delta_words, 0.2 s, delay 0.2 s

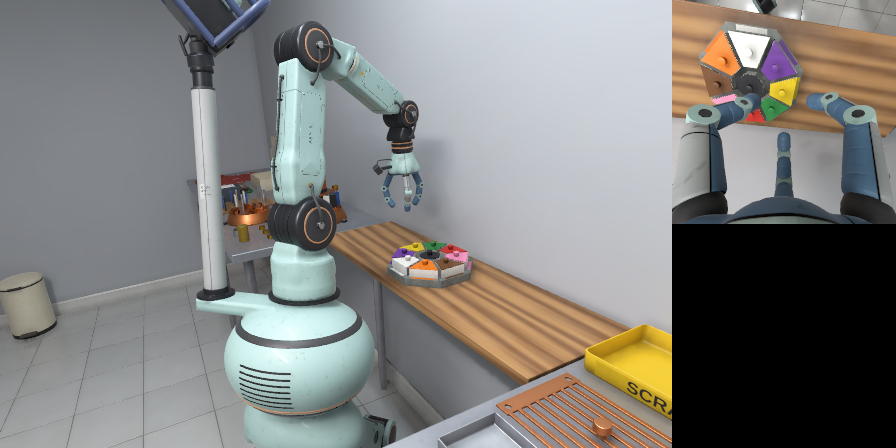R 173 321 1190, 1 100 1, -2 -1 100, 59, tips 0 -38 146, 32 19 147, -32 19 147. Camera 512, -3 29 96, 100 9 0

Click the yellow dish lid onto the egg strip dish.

done
